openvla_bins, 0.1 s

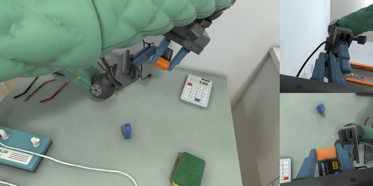R 63 -83 539, -49 64 59, -87 -37 -32, 40. L 34 -124 558, 75 -49 -44, 2 68 -73, 9. Camera 533, 9 -69 -72

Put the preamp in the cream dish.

128 128 128 128 128 128 69 126 127 127 128 128 128 0
